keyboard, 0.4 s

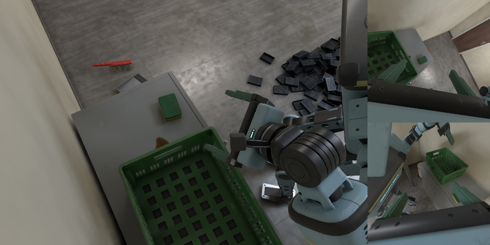R 254 462 660, -4 59 -81, -97 -20 -10, 110. L 84 531 274, -54 59 59, 35 -49 80, 110. Camera 930, 1 89 45, 100 -1 0

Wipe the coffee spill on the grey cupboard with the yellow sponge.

L> a6 f20 w26 e1 l1
